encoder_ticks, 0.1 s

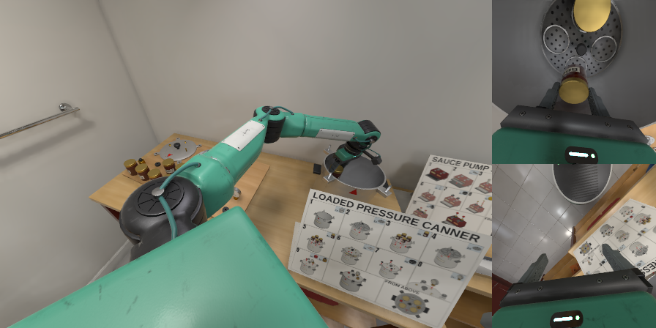R joints 106 44 -82 129 -69 97 -92, 398 -149 1146, 0 0 -100, 0 100 0, 110. L joints 87 32 -96 62 -97 85 -67, 756 311 936, 2 17 -99, -99 14 0, 56. Torso joints 654. Base. Head 57 41. Camera 102 71 1453, 40 63 -66, 84 -54 0
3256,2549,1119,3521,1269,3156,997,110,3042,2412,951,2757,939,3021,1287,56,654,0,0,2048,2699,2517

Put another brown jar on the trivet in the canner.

3256,2550,1119,3522,1269,3156,998,110,3021,2409,947,2751,930,2998,1289,46,654,0,0,2048,2698,2517
